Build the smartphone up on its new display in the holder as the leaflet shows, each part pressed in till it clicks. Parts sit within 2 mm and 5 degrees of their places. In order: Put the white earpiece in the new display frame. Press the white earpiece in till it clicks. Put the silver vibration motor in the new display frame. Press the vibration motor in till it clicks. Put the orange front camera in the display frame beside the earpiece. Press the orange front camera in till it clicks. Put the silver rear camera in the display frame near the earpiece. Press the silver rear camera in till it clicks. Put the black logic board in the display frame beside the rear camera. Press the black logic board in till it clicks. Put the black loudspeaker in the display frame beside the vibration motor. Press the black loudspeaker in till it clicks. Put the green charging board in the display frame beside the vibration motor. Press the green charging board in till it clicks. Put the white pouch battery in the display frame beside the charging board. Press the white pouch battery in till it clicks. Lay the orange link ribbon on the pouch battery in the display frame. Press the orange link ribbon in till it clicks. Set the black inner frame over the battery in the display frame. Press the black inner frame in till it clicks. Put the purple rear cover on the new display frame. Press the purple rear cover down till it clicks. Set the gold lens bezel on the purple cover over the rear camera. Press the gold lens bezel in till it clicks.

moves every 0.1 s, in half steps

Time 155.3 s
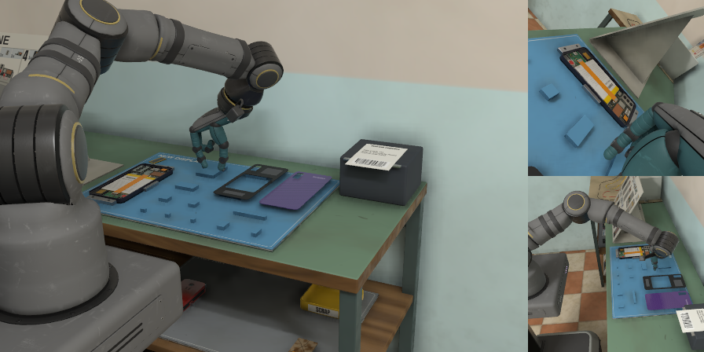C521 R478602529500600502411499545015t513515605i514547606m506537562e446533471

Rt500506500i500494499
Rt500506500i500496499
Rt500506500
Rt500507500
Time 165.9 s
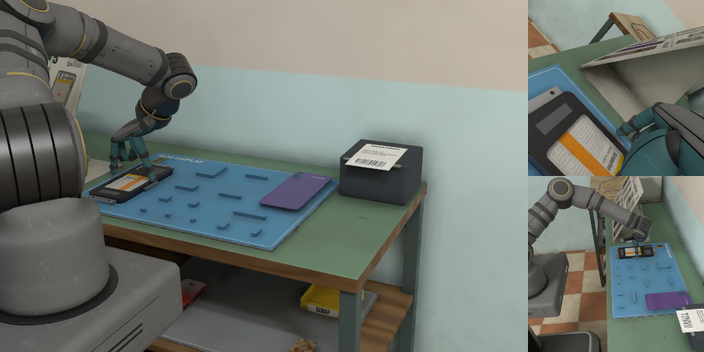C521 R441606531500600500411500545054t513493604i513584606m506537559e423527465

R501494498
R502496501499498502500t500499500m500500503
hold
hold
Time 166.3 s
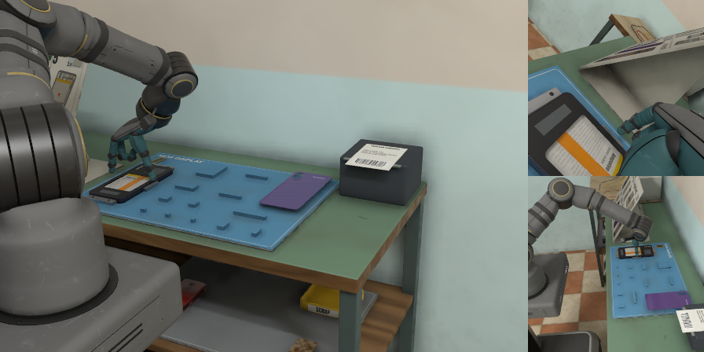C521 R441606531500600500410500545057t513492604i513586605m506537562e423527465

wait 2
Rt500507500i500492500
Rt500512500i500487500
Rt500512500i500487500
Rt500510500i500495500
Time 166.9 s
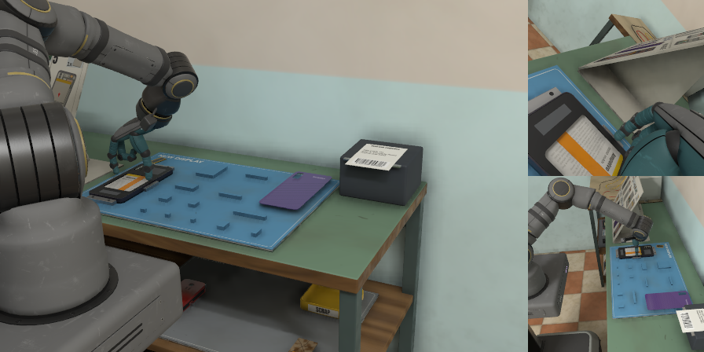C521 R441606531500600500410500545040t513503605i513574605m506537562e423527465

Ri500496500
Ri500495500
Rt500507500i500490500m500500498
Rt500501500i500498500m499500500
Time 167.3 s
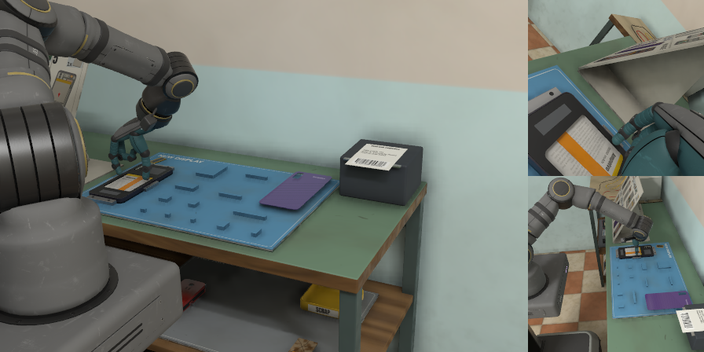C521 R441606531500600500410500545032t513508605i513569605m506537562e423527465

R500500500i500502500
R500502500m500500501
R500508500
R503516499
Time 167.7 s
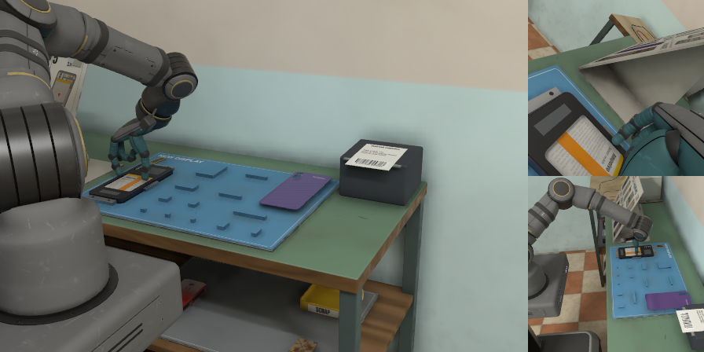C521 R441606531500600500410500545031t513509605i513569605m505537562e423528465

R503520499
R503520499
R503522499
hold
